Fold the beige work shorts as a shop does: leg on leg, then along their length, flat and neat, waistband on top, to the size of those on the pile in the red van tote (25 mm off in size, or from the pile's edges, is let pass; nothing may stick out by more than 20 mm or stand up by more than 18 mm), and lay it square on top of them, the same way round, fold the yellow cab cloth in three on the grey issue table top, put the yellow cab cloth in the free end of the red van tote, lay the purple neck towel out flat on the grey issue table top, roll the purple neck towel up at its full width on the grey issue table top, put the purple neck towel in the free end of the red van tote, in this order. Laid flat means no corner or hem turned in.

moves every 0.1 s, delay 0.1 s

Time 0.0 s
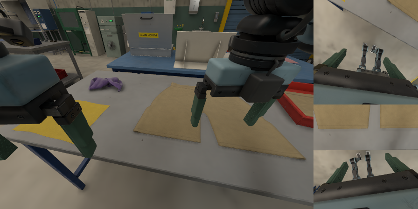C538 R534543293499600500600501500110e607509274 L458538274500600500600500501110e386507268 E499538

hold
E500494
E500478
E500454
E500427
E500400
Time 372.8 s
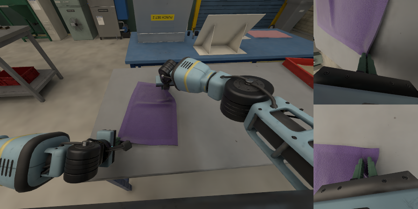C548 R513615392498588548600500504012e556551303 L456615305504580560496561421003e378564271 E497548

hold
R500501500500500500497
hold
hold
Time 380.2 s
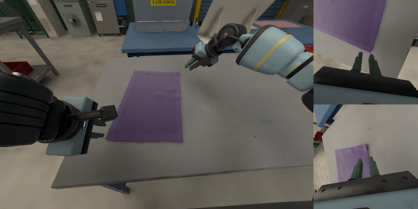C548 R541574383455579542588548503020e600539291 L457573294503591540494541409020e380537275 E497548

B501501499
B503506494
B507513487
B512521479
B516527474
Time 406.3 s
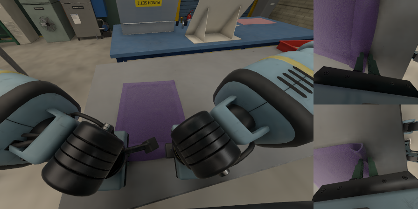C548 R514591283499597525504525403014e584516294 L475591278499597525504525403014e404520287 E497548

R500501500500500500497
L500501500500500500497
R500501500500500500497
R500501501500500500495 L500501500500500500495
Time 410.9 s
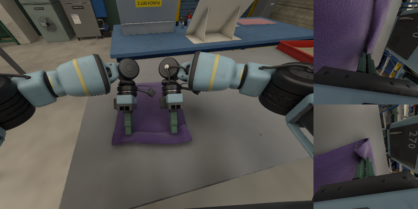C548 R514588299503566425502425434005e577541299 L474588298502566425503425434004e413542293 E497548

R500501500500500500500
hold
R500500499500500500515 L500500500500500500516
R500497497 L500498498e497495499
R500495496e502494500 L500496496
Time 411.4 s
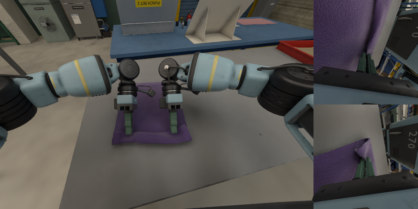C548 R514589299503566425503425434010e577541299 L474588298502566425503425434007e413543293 E497548

L500497497
R500499501 L500499500
R500500509 L499500509
R499498517 L499498517501500500500
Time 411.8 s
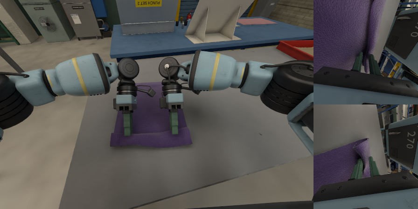C548 R514587298503566425503425434020e577539299 L474587297502566425503425434020e413541293 E497548

R498493522503500500500 L499493521503500500500
R499487522507500500500 L499487522506500500500
R499478517512500500500 L499478517512500500500
R500474510515500501500 L500474510515500501500e493471497
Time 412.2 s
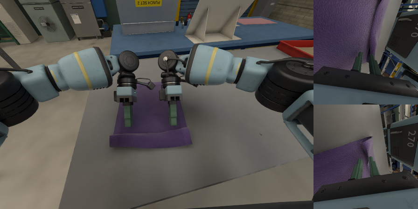C548 R514584307503569428503428431020e573537300 L474584305503569428503428431020e416539293 E497548

R500481504511500501500 L500481504511500501500e494477497
Le498492499
hold
hold
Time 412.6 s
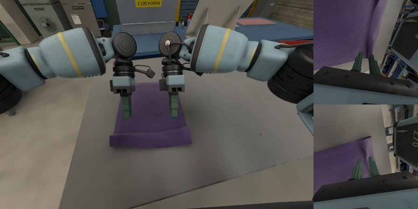C548 R514577309502579439503439421020e576530299 L474577308502579439503439421020e414531293 E497548

R500498496503500500518 L500498496503500500518
R501497492505500500500 L501497491506500500500
R501497489507500500500 L501497489508500500500
R500498488509500501500 L500498488508500500500
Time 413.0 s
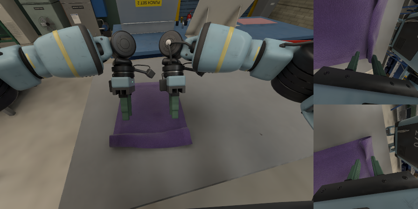C548 R514576308502581442503442419038e578529298 L474576306502582442503442418038e412530292 E497548

R500498487510500501500e515487495 L500498487510500500500
R501498485511500501500e514485494 L501498485511500500500
R501498484512500501500 L501498484512500501500
R501499484513500501500 L501499484513500501500
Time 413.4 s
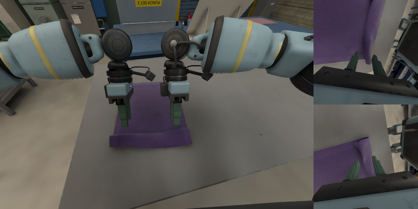C548 R514576302502589455503455411038e584524296 L474576301502589455503455411038e406526289 E497548

R501501485514500501500 L500500484514500500500
R501501485515500501500 L500501484515500500500
R501502483516500501500 L501503483516500501500
R501504482517500501500 L501504482517500501500
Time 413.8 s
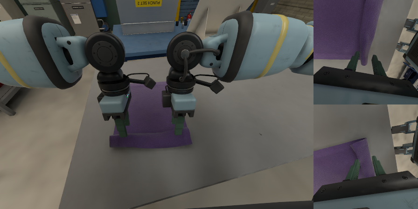C548 R514576296501597474504474403038e589519293 L474576294501597475504475403038e400522286 E497548

R501506484517500501500 L500506482517501501500e497487494
R501507486516500501500e501485495 L500506485516501501500e499485494
R501507490516500501500 L500507490515500501500
R501507494515499501500 L500508494515500500500
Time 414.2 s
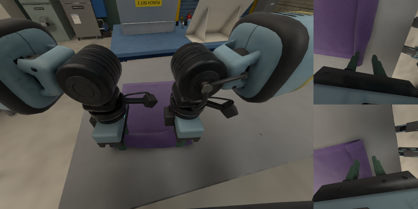C548 R514578289500600499503499400038e591513291 L474578286500600500503500400038e399516283 E497548

R500510499513499501500 L500511500514500500500
R500512502512500501500 L500513505512500501500
R500515504510500500500 L500515507509500501500
R500517504508500500500 L499517507507500500500
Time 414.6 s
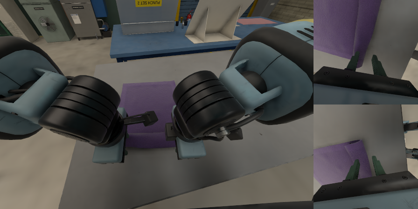C548 R515582288499598520504520402038e589510290 L475582286499598521504521402038e400515284 E497548

R500518503 L499517508504500500500
R499516503e496506504 L500516507
R500510502 L500510504
R500504501501500500500
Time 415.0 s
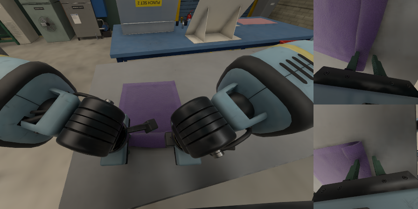C548 R514589289499596527504527404038e586513292 L474589289499596528504528404038e402518286 E497548

hold
R500499500500500500500
hold
hold
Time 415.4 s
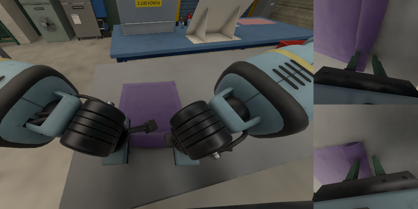C548 R514590289499596528504528404038e586513293 L474590290499596528504528404038e402519286 E497548

hold
R500501501500500500492 L500503500499500500492
hold
R500501502 L499504501
R500501502500500500492 L499505500499501501492
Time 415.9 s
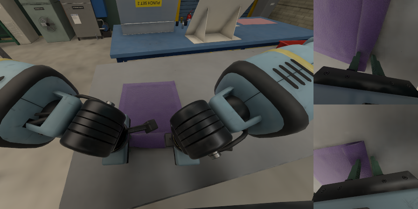C548 R515591290499596528504528404030e586513293 L475590290499596529504529404031e401519286 E497548

R500501502 L499505500
R500501502500500500492 L500505501498500500492
R500502502 L500506502
R500502502500500500494 L499503502499500500493
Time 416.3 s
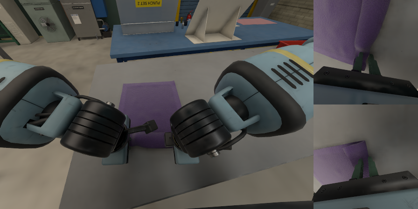C548 R515591290499596528504528404014e586514293 L474590290499596529503529404017e401519286 E497548

R500501502 L499502501
R500501502500500500497 L500502501499500501496
hold
L499502500500500500497
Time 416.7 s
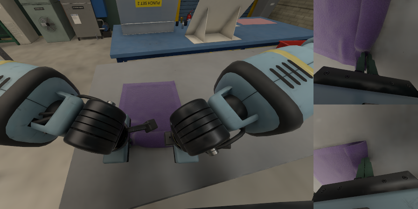C548 R514591291499596528504528404000e586514293 L474591291499596528503528404008e401520286 E497548

L499502500
L500502500499500500500
hold
L499503500499500500497
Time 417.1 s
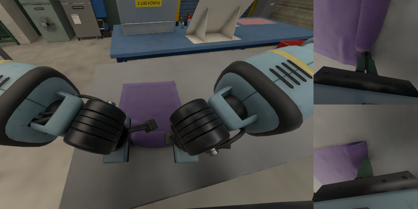C548 R515591291499596528504528404000e586514293 L474591291499596528503528404006e401520286 E497548

hold
hold
R500498500498500500538
R500495499497500500500
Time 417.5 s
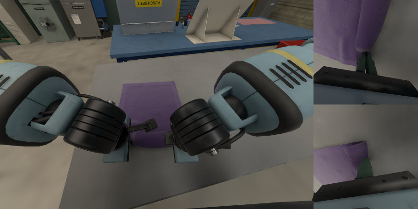C548 R514591291499596528504528404000e586514293 L474591291499596528503528404005e401520286 E497548

R499494499496500500500
R499494499496500500500
R500497499495500500500
R500499498495500500500
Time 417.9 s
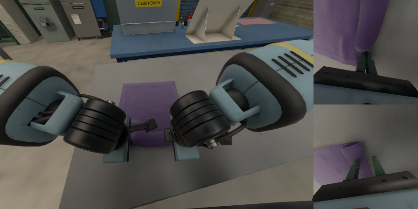C548 R514589290499597523504523403038e588514292 L474591291499596528503528404005e401520286 E497548

R500501497495500499500
R500502498495500499500
R500504500496500500500
R500506501497500500500
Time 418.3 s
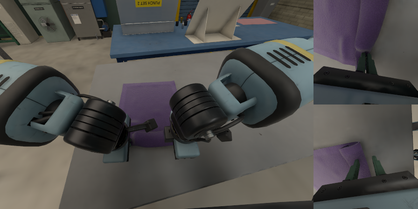C548 R514589289500599516504516401038e588515292 L474591291499596528503528404005e401520286 E497548

R500508500
R500507501499500500500
R500504501499500500500
hold
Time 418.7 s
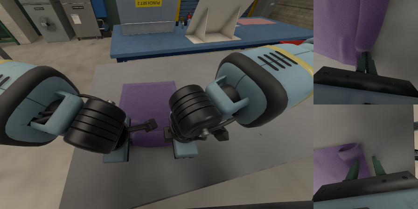C548 R514591290499599513504513401038e589517293 L474591291499596528503528404005e401520286 E497548

hold
R500502501500500500492
R500502502
R500502503
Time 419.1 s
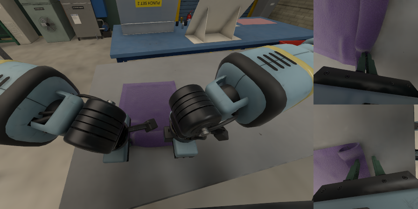C548 R514591290499599513504513401031e589517293 L474591291499596528503528404005e401520286 E497548

R500503503499500500492
R500503503
R501503502499500500492
R500504503
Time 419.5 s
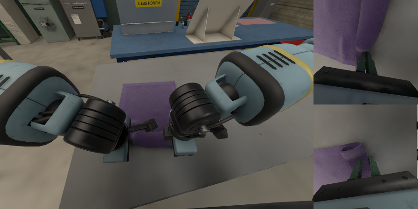C548 R514591291499599513504513401017e589517293 L474591291499596528503528404005e401520286 E497548

R500504503499500499493
R501504503
R501505503500500500495
hold
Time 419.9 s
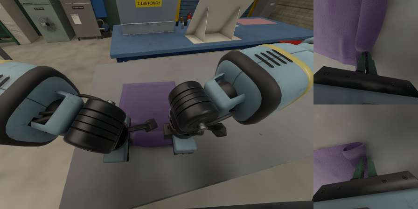C548 R514591292499599512504512401010e589517293 L474591291499596528503528404005e401520286 E497548

hold
R501503502 L500501500498500500500
R501500502500500499496 L500499500496500500500
R500498502 L500498500495500500500
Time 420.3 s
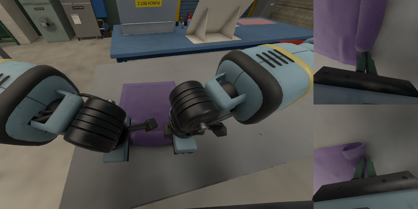C548 R514591292499599513504513401008e589517293 L474590291499596527503527404005e401520286 E497548

R500496502501500500500 L500496501494500500500
R500495502 L500495501494500500500
R500494501501500500497e501493498 L500494500494500500500
R500494501e500493498 L499495500495500500500
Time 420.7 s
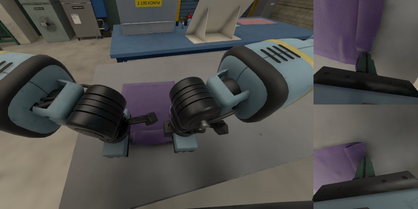C548 R514589293499599514504514401004e589516292 L474588291499598519503519402003e400519285 E497548

R500495501501500500500e500495498 L499495501497500500500
R500497501
L500499500499500500500
hold
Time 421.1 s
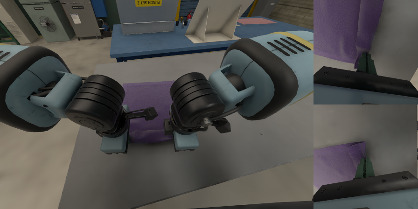C548 R514586293499599515504515401004e589513291 L474586291499599515503515401003e399519285 E497548

hold
R500499502497501500500 L500499502497500500500e499496499
R500497503493501499500 L500498503494500500500e499500500
R500496504490500499500 L500496504490500499500
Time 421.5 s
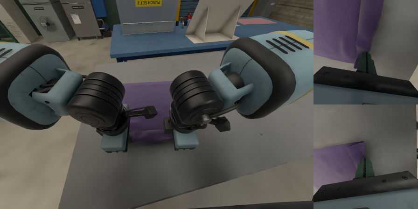C548 R514586293499599512503512401004e590514292 L474586292499599512503512401003e399519285 E497548

R499496505489500500500 L500496505488500499500
R499496507487500500500 L500496507487500499500
R500495507486500499500 L500495507486500500500
R500496507485500499500 L500496507485499500500
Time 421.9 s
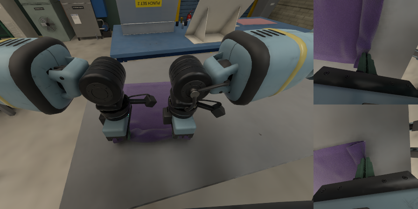C548 R514585296500600494504494400003e590517292 L474585294500600494503494400003e399522285 E497548

R499498507484500499500 L500497508484500499500
R499498508484500499500 L500498508484500499500
R500498508485500499500 L499498507485500500500e509506506
R500498507486500499500 L500498507486500500500e511505506
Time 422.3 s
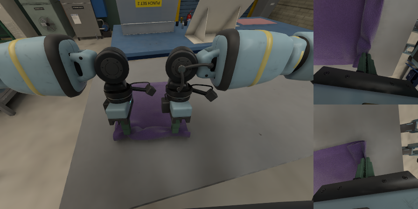C548 R514583299501596471504471404003e588522294 L474583297501596471503471404003e401526287 E497548

R500498506487500499500 L500498507487500500500
R499498506489500499500 L499499506490500499500
R499499504492500499500 L500500504492500499500
R500500502496500499500 L500500502
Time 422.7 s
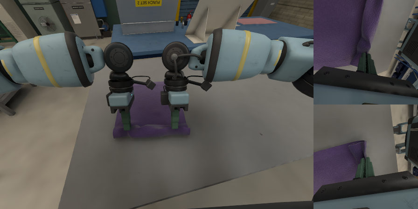C548 R514582301501589454503454411003e584526296 L474582300502589455503455411003e405528289 E497548

R501500501498500500500
L500500500500500500500
hold
hold
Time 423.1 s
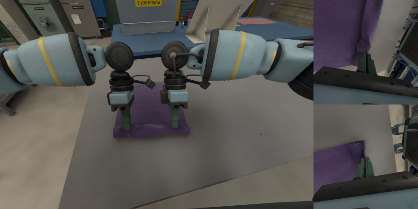C548 R514582302502588452504452412003e583527297 L474582300502588453503452412003e406529290 E497548

hold
R500500500497500500500 L500500500497500500500
R500500501494500499500 L500500500493500500500
R500501501491500499500 L500500501490500500500
R500501501489500499500 L500500501489500500500
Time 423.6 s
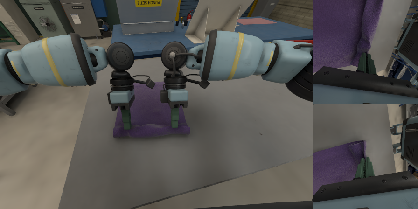C548 R514582302502586448503448415003e582528297 L474582300502586448503448414003e407530290 E497548

R500500501488500499500e490509503 L500499501488500500500
R500499501487500499500 L500499501487500500500
R500500501487500499500 L500499501488500500500
R500500501488500499500 L500500501489500499500
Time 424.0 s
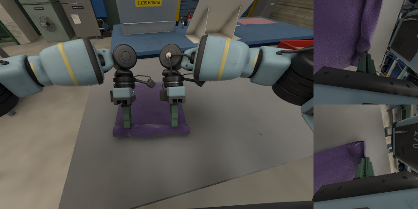C548 R514582302503575434503434425003e578532299 L474582301502575434503434425003e411534292 E497548

R499499501490500499500 L500499501490500499500e508505502
R500500501493500500500 L500499500492500500500
R500500500496500500500 L500499500496500500500
hold
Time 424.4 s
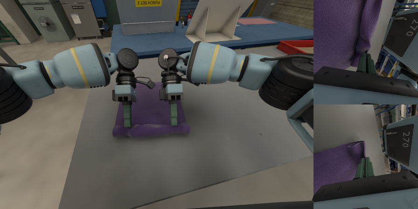C548 R514582303503565424502424435003e574536300 L474581301503565424502424435003e415537293 E497548

hold
hold
R500500503 L500500503
R500501505 L500501506
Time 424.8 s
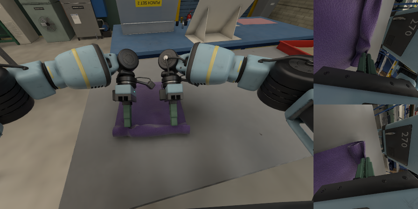C548 R514582303503564423502423436003e574537300 L474581301503564423502423436003e415538293 E497548

R500502507 L500502507
R500502508 L499503508
R499502509 L499503509
R499503510 L500504510
